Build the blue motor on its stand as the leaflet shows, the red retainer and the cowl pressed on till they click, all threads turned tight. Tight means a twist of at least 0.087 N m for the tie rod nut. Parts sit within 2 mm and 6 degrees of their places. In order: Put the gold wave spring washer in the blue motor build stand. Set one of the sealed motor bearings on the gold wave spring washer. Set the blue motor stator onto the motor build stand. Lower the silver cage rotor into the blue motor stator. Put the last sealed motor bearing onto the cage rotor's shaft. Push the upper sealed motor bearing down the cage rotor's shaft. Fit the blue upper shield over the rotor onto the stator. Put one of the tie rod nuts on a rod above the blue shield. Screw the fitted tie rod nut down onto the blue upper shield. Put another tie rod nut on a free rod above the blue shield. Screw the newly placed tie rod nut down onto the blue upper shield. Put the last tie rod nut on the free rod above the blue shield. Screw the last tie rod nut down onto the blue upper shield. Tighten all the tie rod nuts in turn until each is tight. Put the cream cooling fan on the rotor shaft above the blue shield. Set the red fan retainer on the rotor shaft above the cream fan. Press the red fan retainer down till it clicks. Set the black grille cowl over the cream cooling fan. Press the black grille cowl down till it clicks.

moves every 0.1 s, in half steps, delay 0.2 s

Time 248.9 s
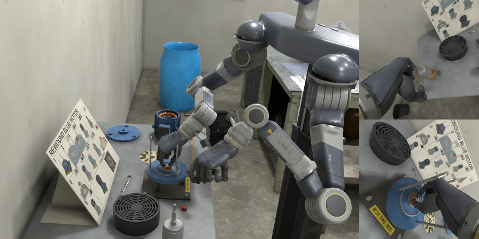C525 R501702580491597522406498467002t514534624i516559625m506544574r490540566l479539559e532657656 L530666497499600492596503527026t516481607i516425607m506456574r490460566l479461559e608663474

R502520501i500502501
R504522500t502500500
R504526500t503500500 L499500502
Ri499503501
Ri499504501
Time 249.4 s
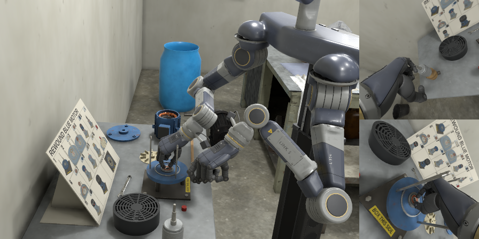C525 R500703580490597522405497467003t513533624i516558625m506544574r490540566l479539559e532657656 L530666497499600492596503527026t516481607i516425607m506456574r490460566l479461559e608663474

R503526502501500494500t504501501i499504502
Ri499505502
Rt503505499i500500501
R504524500t503507498i501498499m500500499r500500499l500500499
R503510502t502503498i500501499
R504490500t502497499i500507500l501500500
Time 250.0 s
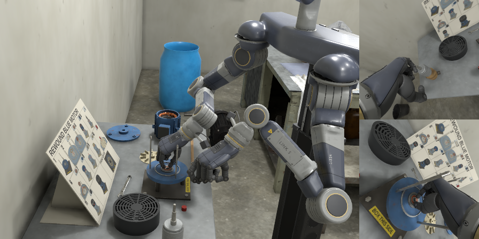C525 R500703580490597522405497468003t513533625i516557625m506544574r490540566l479539559e532657656 L530666497499600492596503527026t516481607i516425607m506456574r490460566l479461559e608663474

R503456502t501491500i499510501m500500501r500500501l500500501
R502424501t501490501i499511501m500500501
R504412500t500493501e474490485
R504408500e467488478
R502408501e462486470
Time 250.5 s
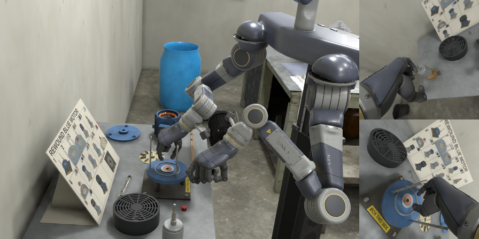C525 R501692580492597522405499468015t515525624i515568625m507544575r490540566l478539560e531657655 L530666497499600492596503527026t516481607i516425607m506456574r490460566l479461559e607663474

R502410501e459484466
R502418501
R502434501
R503462499
hold
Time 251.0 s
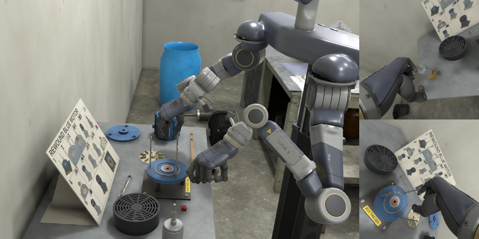C525 R501670580492597522405499467018t515524625i515570625m507544575r490540566l478539560e521653647 L530666497499600492596503527026t516481607i516425607m506456574r490460566l479461559e608663474

R502500501
hold
hold
hold
L515496483500504500500
L526490464500508500500
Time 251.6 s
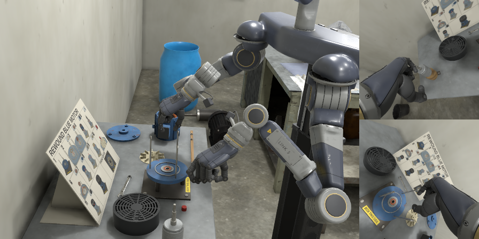C525 R501665580492597522405499468018t515524625i515570625m507544575r490540566l478539560e518652645 L530666497499600492596503527026t516481607i516425607m506456574r490460566l479461559e608663474

L530484446500510500500
L527480435499510502500
L521480441500510500500
L517484456500510500500e527486486
L509492477500508500500
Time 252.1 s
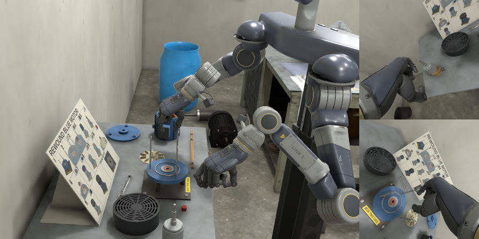C525 R501665580492597522405499468018t515524625i515570625m507544575r490540566l478539560e518652645 L535664488499600492598503521026t516481607i516425607m506456574r490460566l479461559e618663474

L504496493
hold
hold
hold
hold
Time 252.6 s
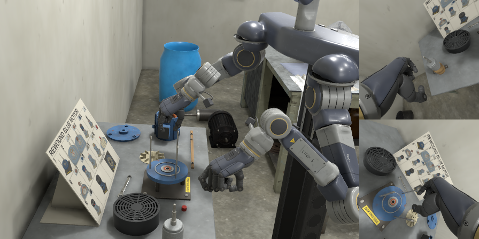C525 R501665580492597522405499468018t515524625i515570625m507544575r490540566l478539560e518652644 L537661479498600492599503515026t516481607i516425607m506456574r490460566l479461559e621661472

B500499498
B500497491
B500495481
B500492471
B500489462
B500486453
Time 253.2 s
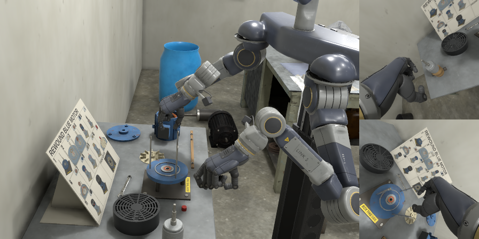C525 R501665583492597523405499470018t515524625i515570625m507544575r490540566l478539560e519652648 L534661482498600492599503512026t516481607i516425607m506456574r490460566l479461559e618661472

B500484445
B500482438
B500481433
B500479428
B500478424
